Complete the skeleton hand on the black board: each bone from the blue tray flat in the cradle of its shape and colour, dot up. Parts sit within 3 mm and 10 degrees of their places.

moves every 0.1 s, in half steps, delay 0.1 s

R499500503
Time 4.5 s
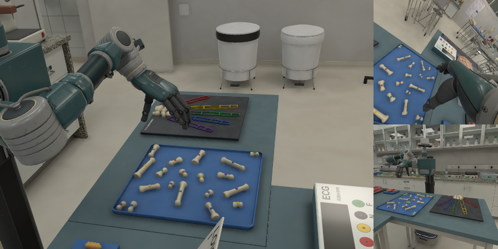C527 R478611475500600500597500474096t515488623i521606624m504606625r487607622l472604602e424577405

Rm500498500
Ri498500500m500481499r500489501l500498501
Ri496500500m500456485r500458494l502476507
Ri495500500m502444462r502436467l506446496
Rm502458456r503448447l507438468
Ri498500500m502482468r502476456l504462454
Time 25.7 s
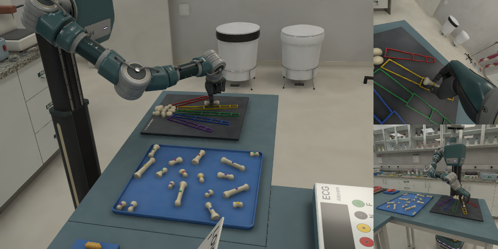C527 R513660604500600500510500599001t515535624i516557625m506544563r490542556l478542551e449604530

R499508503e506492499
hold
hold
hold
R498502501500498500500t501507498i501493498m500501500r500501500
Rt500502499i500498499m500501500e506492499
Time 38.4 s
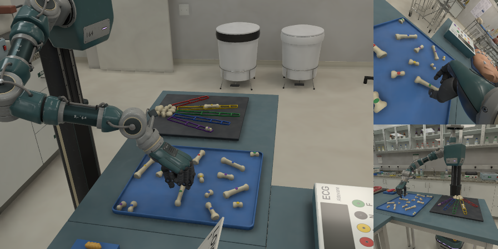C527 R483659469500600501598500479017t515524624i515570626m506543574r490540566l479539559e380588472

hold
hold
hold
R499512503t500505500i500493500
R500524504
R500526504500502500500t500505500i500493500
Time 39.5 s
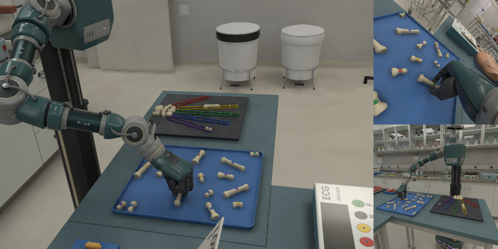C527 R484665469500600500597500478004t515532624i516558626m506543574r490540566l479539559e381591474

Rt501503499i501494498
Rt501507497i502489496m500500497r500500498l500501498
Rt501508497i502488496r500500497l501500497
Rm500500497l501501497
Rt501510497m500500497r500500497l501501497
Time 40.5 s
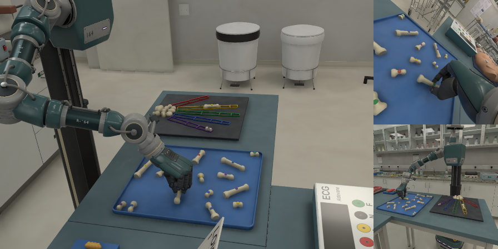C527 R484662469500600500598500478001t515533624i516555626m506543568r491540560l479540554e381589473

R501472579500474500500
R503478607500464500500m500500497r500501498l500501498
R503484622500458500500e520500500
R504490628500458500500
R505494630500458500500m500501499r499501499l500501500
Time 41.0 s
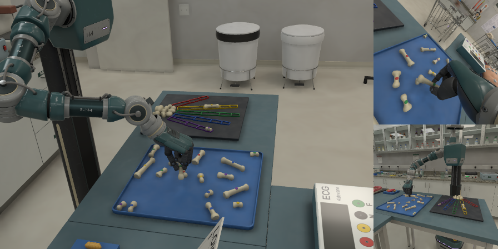C527 R484656487500600500600500499001t515533624i516555626m506544564r490541557l479541551e382588473

R503498631501456502500
R504498628502456499500
R504498628502456499500r500502499
R502498629500456500500
R503498631500456500500
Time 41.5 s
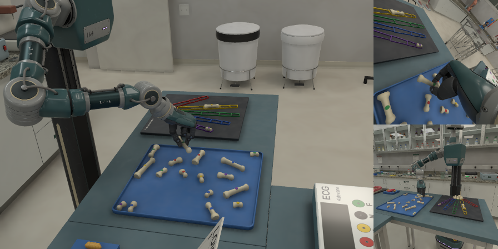C527 R486655522501600500592500540001t515533624i516555626m507545563r490542556l478542551e392594476

R502498629500458500500e570518527
R504498628502458499500
R504498628500456500500
R504498628500456500500
R504500628500456500500
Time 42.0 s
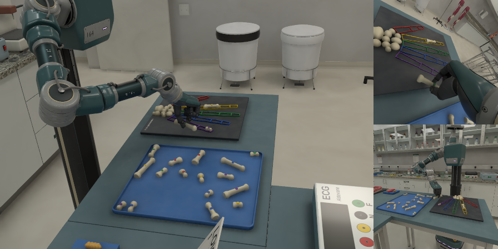C527 R488655555501600500569500572001t515533624i516555626m507545563r490543556l478542551e411599484

R501502627502458499500
R501502623500460500500
R502502614500462500500
R503502589500470500500
R501504559502480499500
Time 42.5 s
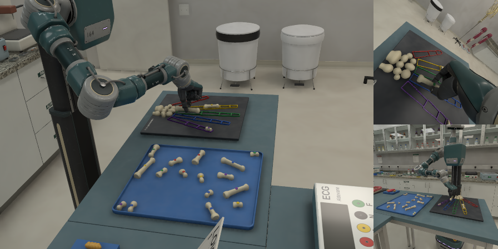C527 R489656587500600500538500593001t515533624i516555626m507545563r490543556l478542551e431603501

R498510529502490499500
R498516510
hold
hold
R499500503
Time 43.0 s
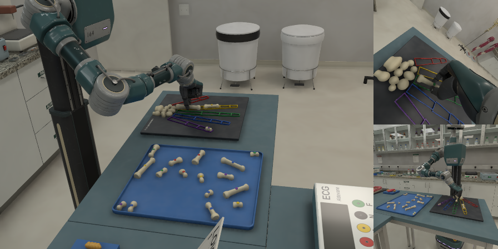C527 R490658595500600500529500596001t515533624i516555626m507545563r490543556l478542551e435605506

hold
hold
R500504504500502500500
R503510505
R500516504500502500500
R500518504
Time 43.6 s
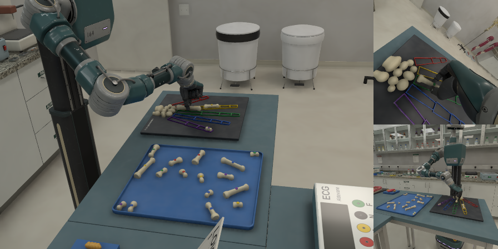C527 R490660595500600501530499595001t515533624i516555626m507545563r490543556l478542551e435605507

R499514503e503500501
R499510503
hold
hold
Rt501507498i501493497
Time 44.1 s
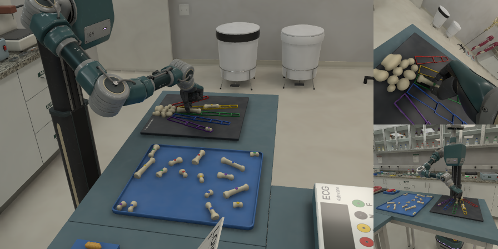C527 R490662595501600501530499595001t515534624i516555626m507545563r490543556l478542551e435606507

Rt500502499i500497499
Rt500499500i500501500
Rt500498500i500501500
Rt500498500i500502500
R499498503t501498500i500503500
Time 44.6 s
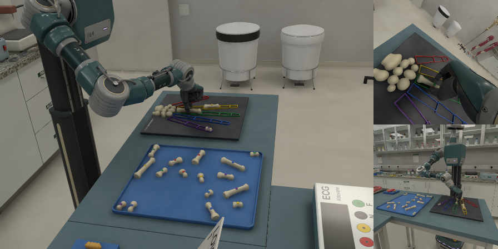C527 R490663595500600501530499595004t515531624i516556626m507545563r490543556l478542551e435606507

R499484503t500495500i499508500m500500502r500499501l500499501
R500470500498502501500t500493500i499512500m500498504r500499502l500500503
R502470481498510501500t500496500i499509500m500499507r500498506l500499504
R505478458498520501500t500499500i499504500m500500504r500499504l501498506
R507484424498536501500m500500503r500498506
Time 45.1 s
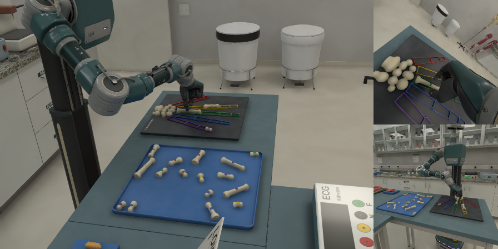C527 R490658593500600500535500594015t515525624i515568625m507543568r490542560l478541554e435604506

R511488398500548500500m500500502r500499505l500499502
R512492382500556500500r500499503l500500502
R514496377500560500500m500500502r500500502
R513498375498560501500m500500502
R515500374498560501500m500500502r500500501
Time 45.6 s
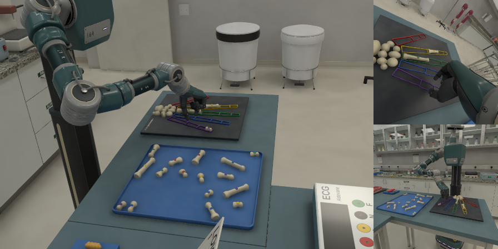C527 R493655564500600500573500568015t515526624i515568625m507543571r490540565l478540559e420603491

R516500376498560501500m500500502l501499501
R516502376498562501500m499500502
R513500375498562501500m499501502e452490476
R513500375500560500500e458488480
R515500374499560498500e465492485
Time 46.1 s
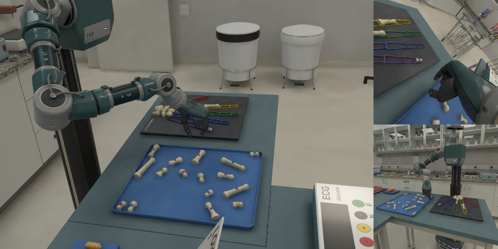C527 R496655531499600501598501520015t515526624i515568625m506543574r490540566l479539560e404602483

R513502375498560501500e473496490
R514500377498560501500e484498494
R516498376498560501500e492498497
R516502376498562501500e500498500
R514504377498560501500
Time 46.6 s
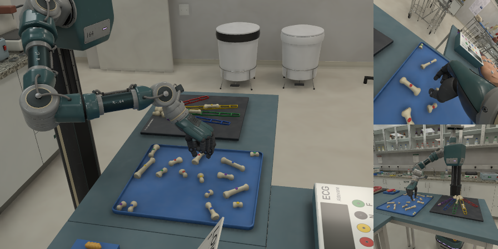C527 R500655498499600501594501467015t515526624i515568625m506544574r490540566l479539560e397600480

R514508381497558499500
R512510391497554499500
R510514416498542501500
R507516444498528501500
R504518474498514501500
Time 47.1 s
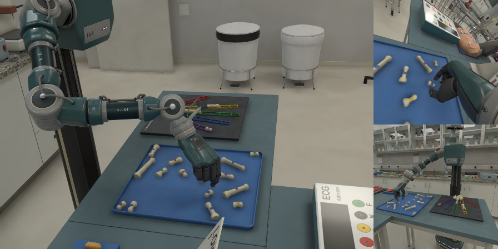C527 R502658471500600501572501430015t515526624i515568625m506544574r490540566l479539560e401601482

R502514495
R500508504
hold
hold
R497514503499498498500t500502500i500497500
